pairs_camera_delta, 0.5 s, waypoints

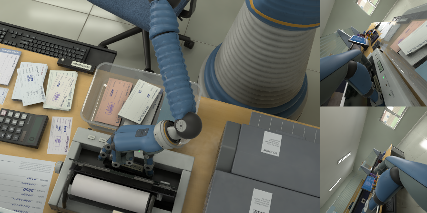R -89 -832 1858, -18 82 -53, -98 -20 4, 154, tips 26 -17 196, 37 167 199, 7 168 200, -22 168 194. L -117 189 1603, -25 70 67, 95 31 3, 101, tips 26 13 198, 26 -157 200, 11 -72 103, -18 -68 91. Camera 2350, 3 -47 -88

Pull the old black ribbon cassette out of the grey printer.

R: position x=+0 y=+0 z=+0 rotation rx=-0.1 ry=-0.1 rz=+0.0 | L: position x=-23 y=-2 z=+8 rotation rx=-0.7 ry=+1.5 rz=-0.8 grip=-14 thumb thumb_x=+0 thumb_y=-12 thumb_z=+3 index index_x=+0 index_y=+12 index_z=+2 middle middle_x=+0 middle_y=+0 middle_z=-1 ring ring_x=+0 ring_y=+0 ring_z=+0
